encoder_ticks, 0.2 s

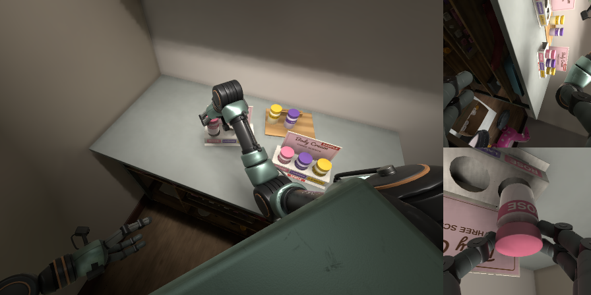R joints 22 2 99 1 -91 -90, 623 -249 909, 50 -1 -87, 1 100 -1, 42, tips 0 -29 145, 12 29 146, -12 30 146. L joints -28 33 132 83 -66 111, 315 108 919, 18 -87 -47, 4 -47 88, 100, tips 0 59 145, 12 -58 147, -12 -58 147. Torso joints 712. Base. Camera 118 -32 1464, 52 -26 -81, -45 -89 0
2300,2069,3174,2065,1012,1028,42,0,-29,145,12,29,146,-12,30,146,1730,2421,3547,2994,1302,3314,100,0,59,145,12,-58,147,-12,-58,147,712,0,0,2048

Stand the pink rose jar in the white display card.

2297,2071,3173,2067,1017,1030,27,0,-8,138,12,11,142,-12,12,142,1730,2421,3547,2995,1302,3313,100,0,59,146,12,-58,147,-12,-58,147,712,0,0,2048
